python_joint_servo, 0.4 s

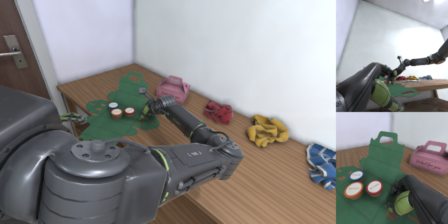R joints 61 42 -76 92 -114 38 -129, 544 -74 16, -12 52 -84, 98 18 -3, 12, tips 15 28 124, 15 66 126, 7 44 74, -10 40 66, -22 39 59. L joints 33 65 -94 109 47 54 26, 317 107 34, 21 -93 -30, -57 13 -81, 91, tips 15 6 124, 21 -100 125, 4 -99 125, -13 -101 121, -28 -98 105. Torso joints 369. Base. Camera -42 -320 540, 78 15 -61, 28 -95 12
right.servo_j([1.067, 0.725, -1.333, 1.608, -1.994, 0.670, -2.243])
right.gripper.move(0.012)
right.move_thumb(0.015, 0.028, 0.124)
right.move_index(0.015, 0.066, 0.126)
right.move_middle(0.007, 0.044, 0.074)
right.move_ring(-0.010, 0.040, 0.066)
right.move_little(-0.022, 0.039, 0.059)
left.servo_j([0.579, 1.130, -1.638, 1.906, 0.822, 0.935, 0.445])
left.gripper.move(0.091)
left.move_thumb(0.015, 0.006, 0.124)
left.move_index(0.021, -0.100, 0.125)
left.move_middle(0.004, -0.099, 0.125)
left.move_ring(-0.013, -0.101, 0.121)
left.move_little(-0.028, -0.098, 0.105)
torso.move(0.369)
base.move(0.000, 0.000, 0.000)

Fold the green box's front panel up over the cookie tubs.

right.servo_j([1.065, 0.721, -1.338, 1.599, -1.991, 0.673, -2.247])
right.gripper.move(0.018)
right.move_index(0.013, 0.077, 0.127)
right.move_middle(0.006, 0.044, 0.074)
right.move_little(-0.021, 0.039, 0.059)
left.servo_j([0.565, 1.068, -1.629, 1.871, 0.835, 0.919, 0.417])
left.move_middle(0.003, -0.100, 0.125)
left.move_little(-0.028, -0.100, 0.105)
